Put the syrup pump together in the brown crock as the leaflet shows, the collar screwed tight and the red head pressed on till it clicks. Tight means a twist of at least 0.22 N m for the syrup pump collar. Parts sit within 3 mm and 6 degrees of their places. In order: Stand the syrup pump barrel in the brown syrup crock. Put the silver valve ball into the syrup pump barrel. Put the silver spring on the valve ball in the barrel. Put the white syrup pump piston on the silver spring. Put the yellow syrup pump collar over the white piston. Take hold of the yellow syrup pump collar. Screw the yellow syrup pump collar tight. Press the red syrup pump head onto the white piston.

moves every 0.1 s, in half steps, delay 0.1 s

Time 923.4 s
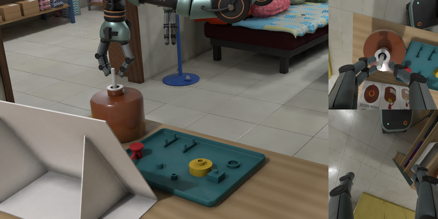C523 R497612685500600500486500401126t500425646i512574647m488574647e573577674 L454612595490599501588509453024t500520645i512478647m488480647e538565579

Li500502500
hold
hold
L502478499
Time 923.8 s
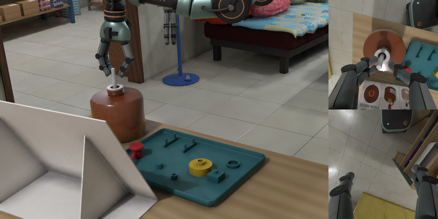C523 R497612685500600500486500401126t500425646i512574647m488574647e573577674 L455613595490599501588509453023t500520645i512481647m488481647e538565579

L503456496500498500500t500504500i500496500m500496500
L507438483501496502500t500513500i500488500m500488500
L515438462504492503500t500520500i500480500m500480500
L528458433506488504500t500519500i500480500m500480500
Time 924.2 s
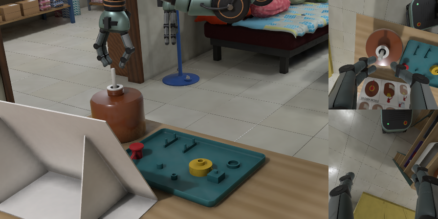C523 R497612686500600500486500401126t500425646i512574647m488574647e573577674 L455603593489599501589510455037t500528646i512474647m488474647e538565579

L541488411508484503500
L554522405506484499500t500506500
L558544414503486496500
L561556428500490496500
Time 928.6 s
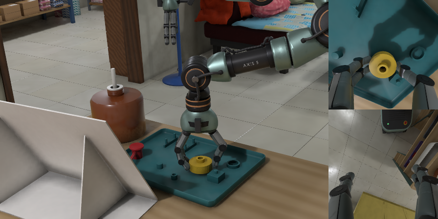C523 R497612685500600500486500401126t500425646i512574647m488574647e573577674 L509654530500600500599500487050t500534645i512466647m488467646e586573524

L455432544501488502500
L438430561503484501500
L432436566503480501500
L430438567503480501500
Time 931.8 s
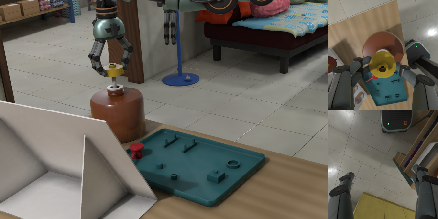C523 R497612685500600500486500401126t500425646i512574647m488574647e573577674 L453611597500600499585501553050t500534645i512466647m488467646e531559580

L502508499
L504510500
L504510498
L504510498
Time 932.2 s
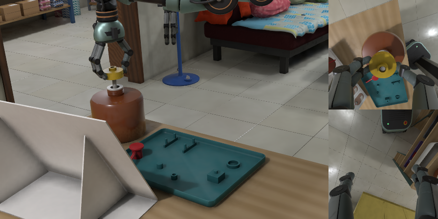C523 R497612685500600500486500401126t500425646i512574647m488574647e573577674 L453614597500600499585501553050t500534645i512466647m488467646e531559580

L502508499
L503510501
L503510501
L504508500
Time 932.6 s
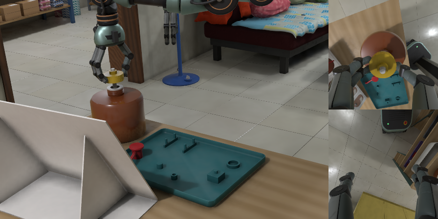C523 R497612685500600500486500401126t500425646i512574647m488574647e573577674 L453616597500600499585501553050t500534645i512466647m488467646e531559580

L504508498
L504508498
L502510499
L503510501
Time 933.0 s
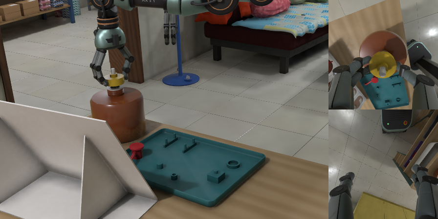C523 R497612685500600500486500401126t500425646i512574647m488574647e573577674 L453619597500600499585501553050t500534645i512466647m488467646e531560579

L502508499
L502508499
L504510498
L504510500
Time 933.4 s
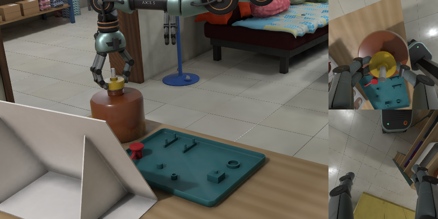C523 R497612685500600500486500401126t500425646i512574647m488574647e573577674 L453621597500600499585501553050t500534645i512466647m488467646e531559579

L504510500
L500506500
L502498499
hold
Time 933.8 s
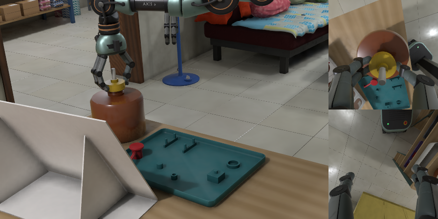C523 R498612685500600500486500401126t500425646i512574647m488574647e573577674 L453622596500600499585501553050t500534645i512466647m488467646e531559579

hold
hold
hold
hold
L500498500500546500500
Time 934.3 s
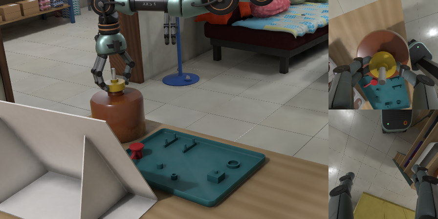C523 R497612686500600500486500401126t500425646i512574647m488574647e573577674 L453622596500600499585501553050t500534645i512467647m488467646e531560579

L502498499500590500500
L502498499500614500500
L500498500500614500500
L500498500500616500500
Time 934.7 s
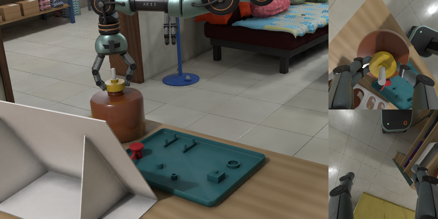C523 R497612685500600500486500401126t500425646i512574647m488574647e573577674 L453622596500600499600500505050t500534645i512467647m488467646e532560579

L500498500500614500500
L500498500500612500500
L500498500500614500500
L500498500500614500500
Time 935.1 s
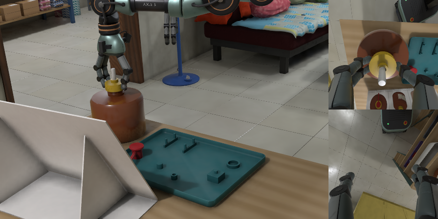C523 R497612685500600500486500401126t500425646i512574647m488574647e573577674 L453622596499600499572500430050t500534645i512467647m488467646e531560579

L498500501500614500500
L498500501499614498500
L498498501500616500500
L499498503500614500500
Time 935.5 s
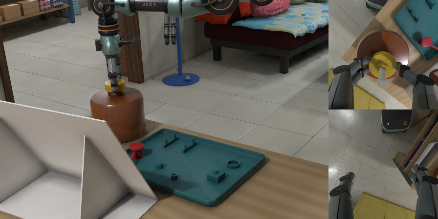C523 R498612685500600500486500401126t500425646i512574647m488574647e573577674 L453622596500600500498500400050t500534645i512467647m488467646e531559579

L499500503500616500500
L499500503498616501500
L499498503500616500500
L499498503500614500500
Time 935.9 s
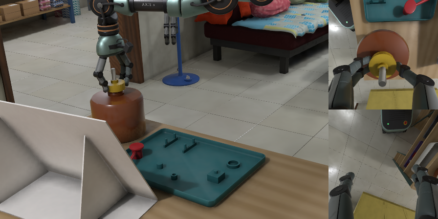C523 R497612685500600500486500401126t500425646i512574647m488574647e573577674 L453622596500600499419499442050t500534645i512467647m488467646e531559579

L501500502500606500500t500488498i500510498m500509499
L501498502500568500500t500496500i500503500m500503500
Lt500501500i500499500m500499500
Lt500502500i500498500m500498500
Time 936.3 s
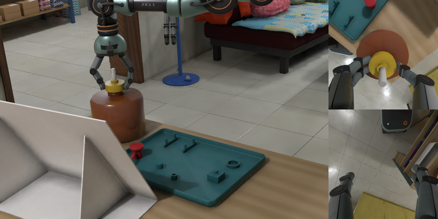C523 R497612685500600500486500401126t500425646i512574647m488574647e573577674 L453622596500600499400500499052t500534646i512466647m488466647e530559579

L501500502501500502500t500503500i500497500m500497500
Lt500504500m500497500
L503498501t500503500i500498500
L504496500500492500500m500499500
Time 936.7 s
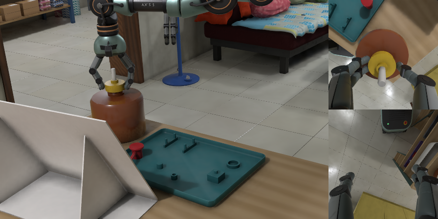C523 R497612686500600500486500401126t500425646i512574647m488574647e573577674 L452623596500600500400500500058t500538646i512462647m488463647e531559579

L504496498500454500500
L503498496500412500500
L503498496500390500500
L504498498500386500500
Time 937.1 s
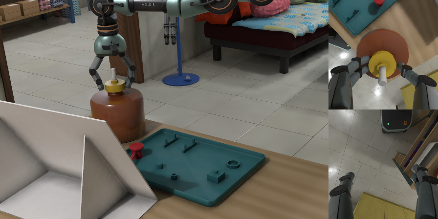C523 R497612686500600500486500401126t500425646i512574647m488574647e573577674 L453622596500600500405500468060t500539646i512461647m488462647e531559579

L504496498501382502500
L505498497501384502500i500500499
L505498497500384500500
L505498497500384500500
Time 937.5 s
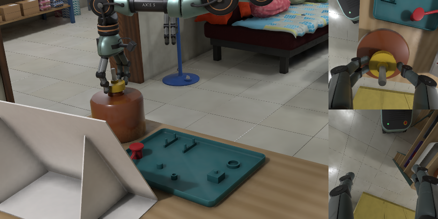C523 R497612685500600500486500401126t500425646i512574647m488574647e573577674 L453622596499600500469500405060t500539646i512462647m488462647e531560579

L504496500500384500500
L504498500500384500500
L504498500500382500500
L504498500501386502500
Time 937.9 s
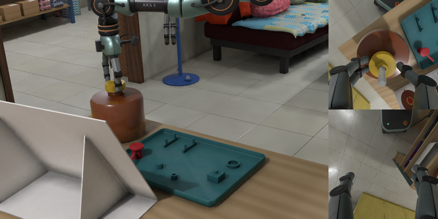C523 R497612685500600500486500401126t500425646i512574647m488574647e573577674 L453622596500600499541500409060t500539646i512462646m488462647e531560579

L505498502501382502500
L505498502500384500500
L504496500500382500500
L503496501501382502500
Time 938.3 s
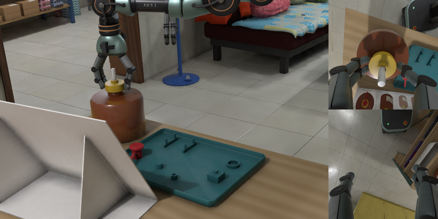C523 R497612685500600500486500401126t500425646i512574647m488574647e573577674 L454622596500600499598500479060t500539646i512462646m488462647e532560579

L503498501501386502500
L503498501500384500500
L501498502500384500500
L501498502501382502500
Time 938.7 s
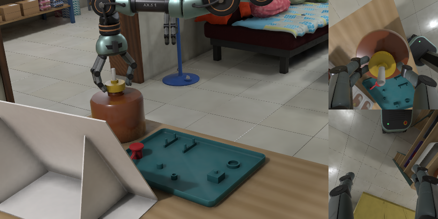C523 R497612685500600500486500401126t500425646i512574647m488574647e573577674 L454622596500600499587500549060t500539646i512462646m488462647e532560579

L502498499501386502500
L502496499500384500500
L502496499500382500500
L500498500501384502500
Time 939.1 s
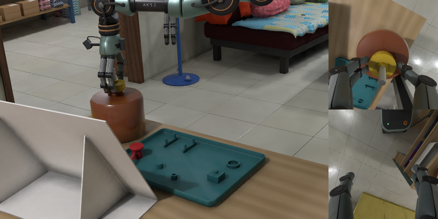C523 R497612685500600500486500401126t500425646i512574647m488574647e573577674 L453622597500600499521501598060t500539646i512462646m488462647e531560579

L502498499501382502500
L502498499500384500500t500496500i500504500m500504500
L502498499500384500500t500495500i500505500m500505500
L501496497500392500500t500495500m500505500
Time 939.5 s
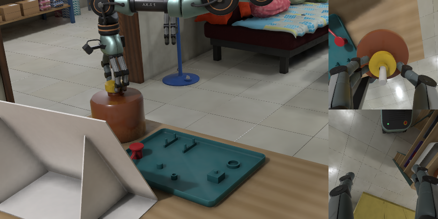C523 R497612685500600500486500401126t500425646i512574647m488574647e573577674 L453622597500600500442500582059t500538646i512462646m488463647e531559579

L501496497501428502500t500495500i500500501m500505500
Lt500494499i500503500m500504499
Lt500489498i500508499m500509499
L504498500500500500500t500484496i500513497m500513497
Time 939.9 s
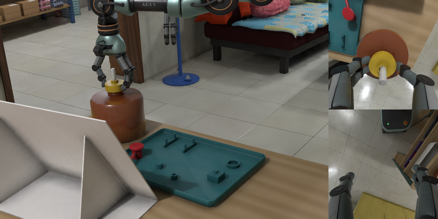C523 R497612686500600500486500401126t500425646i512574647m488574647e573577674 L453622596499600500409500542053t500535646i512464647m488465647e531560579

Li500511498
L504498500500508500500t500483496i500512498m500514497
L504498500500546500500
L504498500500588500500
L504498500499610498500
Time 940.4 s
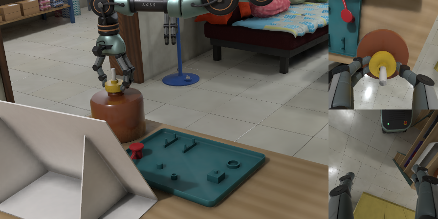C523 R497612685500600500486500401126t500425646i512574647m488574647e573577674 L453622596500600500416500554050t500534645i512466646m488466646e531560579

L504498498497616499500
L504498498500618500500
L504498498500616500500
L504498498500616500500
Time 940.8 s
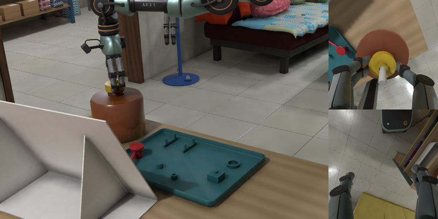C523 R497612686500600500486500401126t500425646i512574647m488574647e573577674 L453622597500600500481500598050t500534645i512466646m488466646e531560579

L504498498500616500500
L504498498500614500500
L503498496500616500500
L501498497498618501500
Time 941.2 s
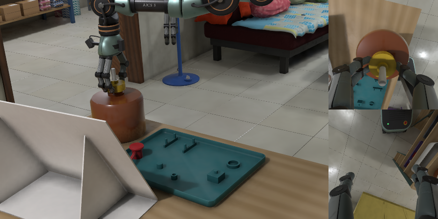C523 R497612685500600500486500401126t500425646i512574647m488574647e573577674 L453623596500600500559500581050t500534645i512466646m488466646e532560579

L501498497498616501500
L501498497500616500500
L501498497500614500500
L502498499500616500500
